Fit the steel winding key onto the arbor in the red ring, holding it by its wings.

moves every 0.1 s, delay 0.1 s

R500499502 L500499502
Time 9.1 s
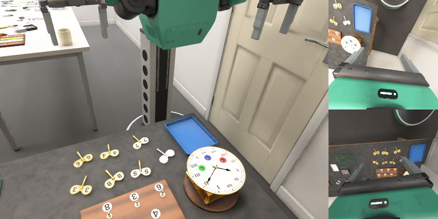C537 R449548380500600499586500550110e385494448 L573544392501600501586499551110e629501465

R508505500500505500500
R520514497500512500500
R533523493500520500500
R541530491500527500500
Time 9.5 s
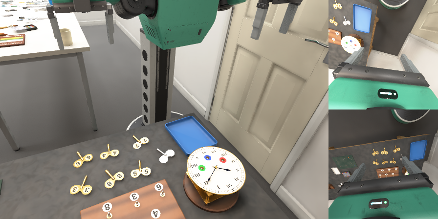C537 R456553378500600500593500536110e389491442 L572544392501600501586499551110e629501465

R545534490500532500500e536476464
R546535491499536500500
R546535491499537499500
R545536491499538499472
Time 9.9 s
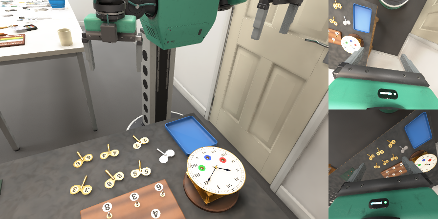C537 R477570373499600500598501482110e406481427 L573544392501600501586499551110e629501465

R544538490499538499500e551491459
R544540490499538499500e543507456
R541541491499538499500e534521455
R539543492500538499500e531528456
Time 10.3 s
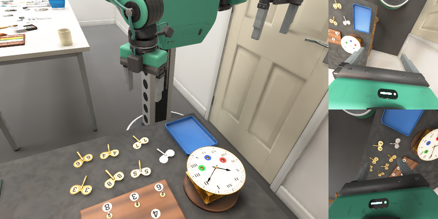C537 R492585369499600500579501439082e424481410 L573544392501600501586499551110e629501465

R536545492499538499500e530532458
R533547493499537499500e529536461
R529550494499536499500e532533466 L501499502
R524553495499533499500e539526471
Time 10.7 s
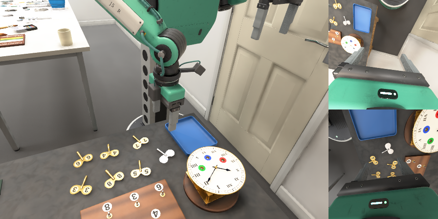C537 R506605365499600500537501407082e437494394 L572544392501600501586499551110e629501465

R517549497499527500500
R510541499499521499500
R504527500499513499500
hold
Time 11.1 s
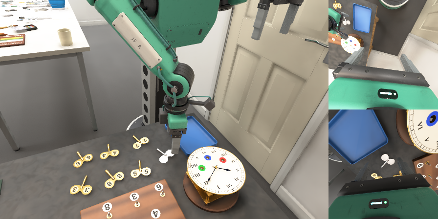C537 R511622364500600500507500400082e449501387 L573544392501600501586499551110e629500465

R500501501
R500498501500500500500
hold
R501499501500500500460
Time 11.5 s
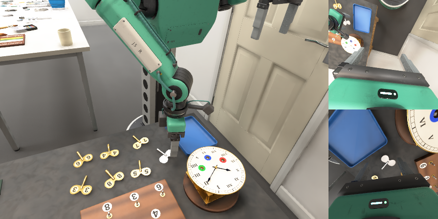C537 R511623364500600500506500400082e449501387 L573544392501600501586499551110e629500465

R501504499500500500460
R501511497500501500460
R501517496499501500480
R501518499
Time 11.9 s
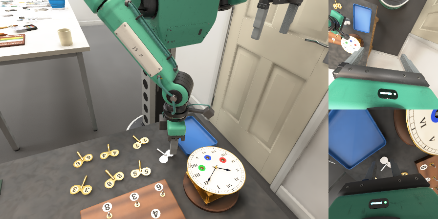C537 R511628362500600500505500400038e452504385 L573544392501600501586499551110e629500465

R500515501
R500510501500500500500
R500506501
R501503501
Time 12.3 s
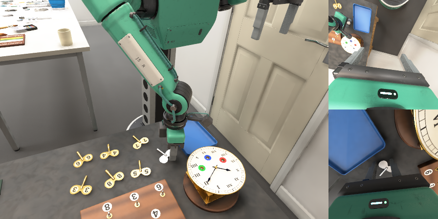C537 R511632362500600500505500400038e454507383 L573544392501600501586499551110e629500465

hold
hold
R500499502500500500462
hold
hold
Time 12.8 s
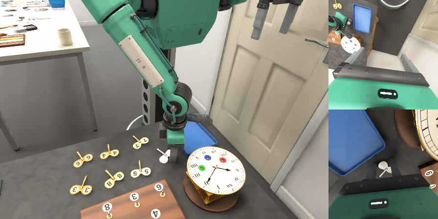C537 R511633362500600500505500400028e454507383 L573544392501600501586499551110e629500465

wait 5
R500499502
hold
hold
R500497502
R501488501499500499500
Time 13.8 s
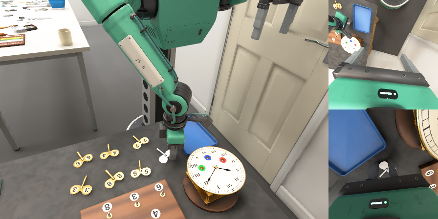C537 R511632363500600500505500400027e454506384 L573544392501600501586499551110e629500465

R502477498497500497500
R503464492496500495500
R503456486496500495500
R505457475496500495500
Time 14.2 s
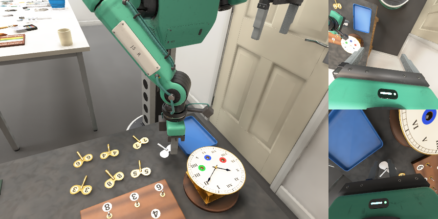C537 R512620359506600495505495400027e446500388 L573544392501600501586499551110e629500465

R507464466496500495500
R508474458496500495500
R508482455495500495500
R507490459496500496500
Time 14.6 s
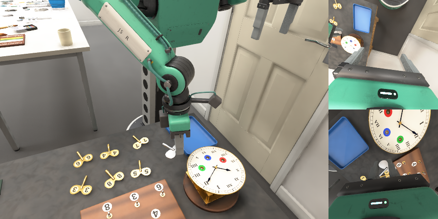C537 R515608342513599490505489401027e442501389 L573544392501600501586499551110e629501465

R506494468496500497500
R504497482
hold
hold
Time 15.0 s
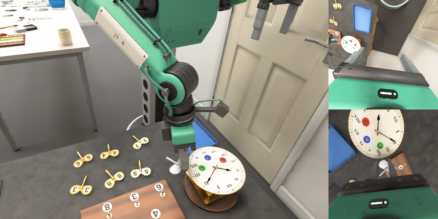C537 R516607333516598487504486401027e443503387 L573544392501600501586499551110e629500465

hold
hold
hold
R500498501500500499500 L500501501
Re499505500 L500503502e499506498
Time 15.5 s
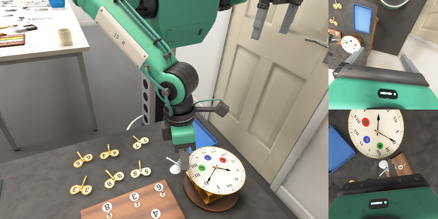C537 R516607333516598487504486401027e443503387 L573544392501600501586499551110e629501465

Re500507501 L500506502e499509499
Re500508501 L501508502e499512499
Re499509502 L501511501e499514498
Re499511502 L501513502e499516498
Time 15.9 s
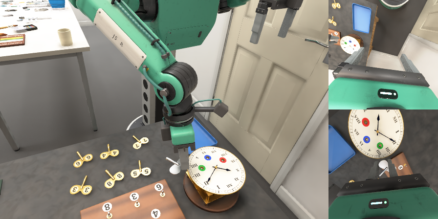C537 R516607333516598486504486401027e442506388 L573548392501600501586499551110e629504465

Re499512503 L500516502e499518498
Re498513503 L500517502e499520499
Re498515503 L500519502e499522498
Re498515503 L501520501e499523498
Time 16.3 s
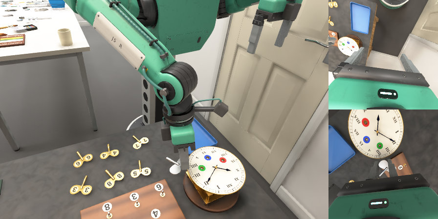C537 R516607333516598487504486401027e440510390 L572556392501600501586499551110e629512465

R501497501e499514503 L501521501e499523498
Re499515503 L500522502e499523498
Re499516503 L500522502e499523499
Re500516503 L500521502e499523499
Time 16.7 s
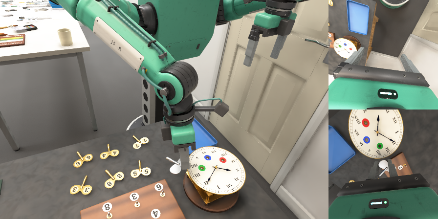C537 R516607333516598486504486401027e438516392 L573565392501600501586499551110e629521465

Re500516503 L500521501e499524499
Re500516503 L500520502e499524498
Re500516503 L501519502e499523499
R501499502e501516503 L501517502e498521499
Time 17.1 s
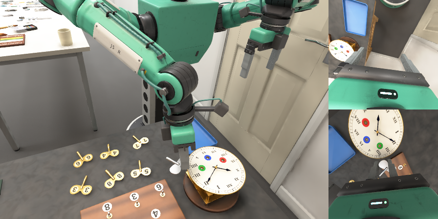C537 R516607333516598486504485401027e437522394 L573573392501600501586499551110e629530465

Re501515502 L501515501e498519499
R500499501e502513501 L500513501e498516498
Re502510501 L500510501e499513498
L500508502e499511498
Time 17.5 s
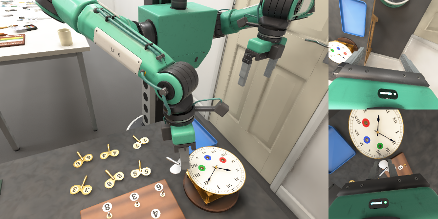C537 R516607333516598486504486401027e436527396 L573579392501600501586499551110e629536465

L500505502e499508498
L500503502
hold
hold
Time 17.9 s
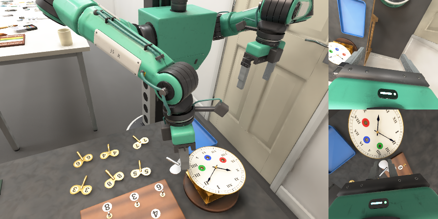C537 R516607333516598486504486401027e436528396 L572581392501600501586499551110e629538465

hold
R505496503496498496500
R510491506492495491500
R513487508489493488500
R515487509488492487500
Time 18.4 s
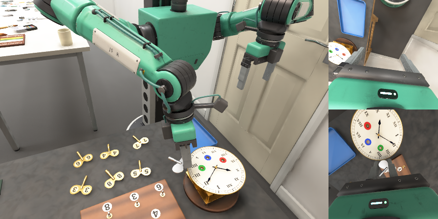C537 R519605334525595480507478403027e431528399 L573581392501600501586499551110e629538465

R517489508488492485500
R517490508489492485500
R516490509489492484500
R516491510490492484500
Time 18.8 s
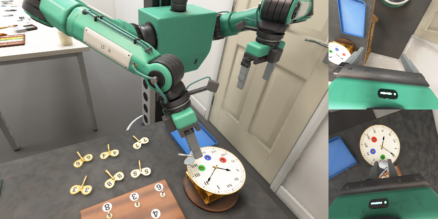C537 R526600337546583469512460409027e421532401 L573581392501600501586499551110e629538465

R515492510491493484500
R514493509491493484500
R514494509491493483500
R513495508491494483500
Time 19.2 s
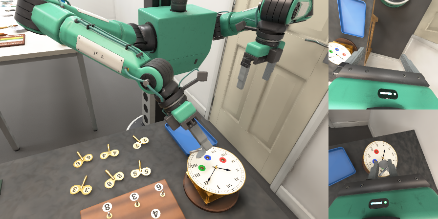C537 R532598341567566465510445417027e414540402 L573581392501600501586499551110e629538465

R513495508492494483500
R512496509492494482500
R512497508493495482500
R513498509493496481500e510496495
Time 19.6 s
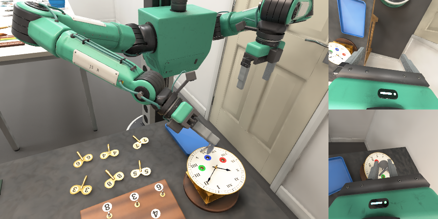C537 R537596344583543465502434425027e410547401 L572581392501600501586499551110e629538465

R513498509493498481500e518484494
R512499509493500482500e518492491
R511501507493504483500
R509502504493507484500
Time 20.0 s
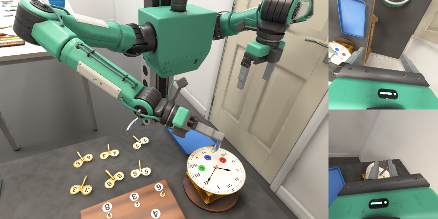C537 R542596346592516464486429431027e416544398 L573581392501600501586499551110e629538465

R509502503494511488500
R509502503496513493500
R507502503498511497500
R505502502499508499500
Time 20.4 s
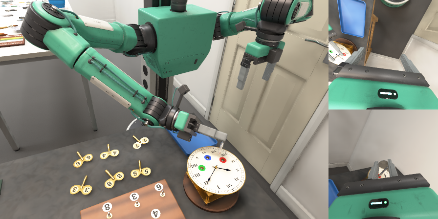C537 R545598347586500450465428440027e426542393 L572581392501600501586499551110e629538465

R502501501 L500499501
hold
hold
hold
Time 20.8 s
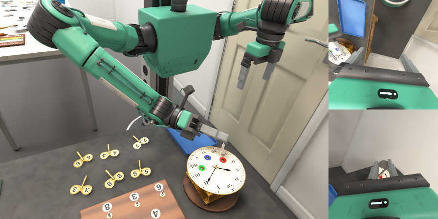C537 R546598347584499445462428442027e428541392 L572581392501600501586499551110e629538465

hold
hold
R502500499
R503501496500499501500
R504503494499498501500
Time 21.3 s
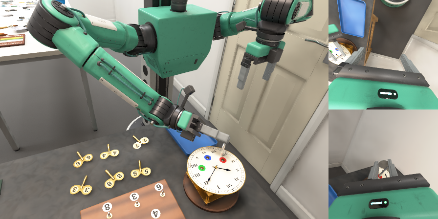C537 R547599346584500446462428442027e429541392 L573581392501600501586499551110e629538465

R503503494
R502503497500499500500
R501502500
R500503502
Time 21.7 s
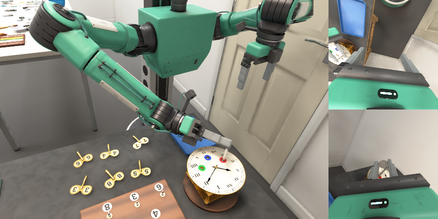C537 R548601344585500447464427442027e430543391 L573581392501600501586499551110e629538465

R500502502
R500502501
R500501501
hold
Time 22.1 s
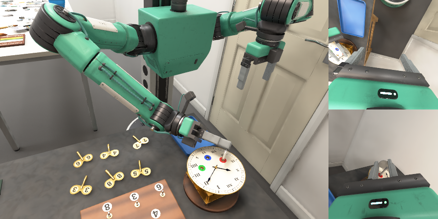C537 R548602344585500447464427442027e430544391 L573581392501600501586499551110e629538465

hold
R500501502500499500500
hold
R501502502500501500500
R502501501501504500500
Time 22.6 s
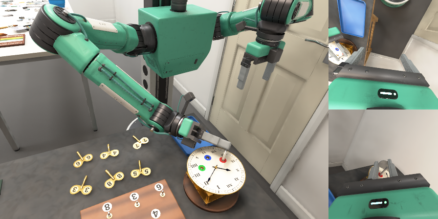C537 R547602344585499448464427442027e430544390 L572581392501600501586499551110e629538465

R502501501501505500500
R502501501501506500500
R502502501501506500500
R502502501501506500500
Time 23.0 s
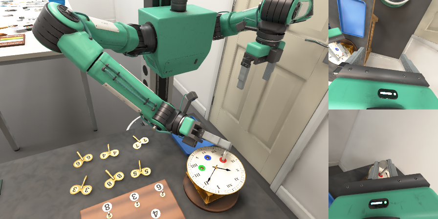C537 R548602344580499441459427446027e434542389 L573581392501600501586499551110e629538465

R502502501501506500500
R502502502501506500500
R502502501501506500500
R502502502501506500500
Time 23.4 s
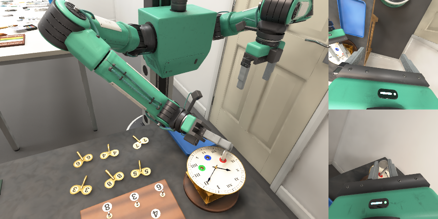C537 R548602343574499433454427450027e439541388 L573581392501600501586499551110e629538465

hold
hold
R501499502
hold
hold
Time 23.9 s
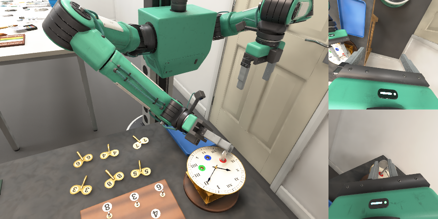C537 R548603343571499430452427452027e440541388 L573581392501600501586499551110e629538465

R501499502499499500500
R500500502498497500500
R500501502499497499500
R500502501500497499500
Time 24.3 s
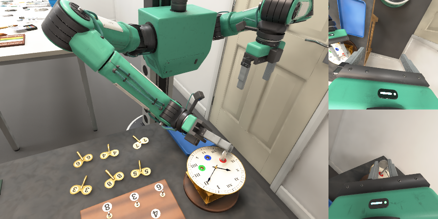C537 R548603343573498432453426451027e439542388 L573581392501600501586499551110e629538465

R500502501500500500500
R501503501500502500500
R501503501
R500502501500499500500
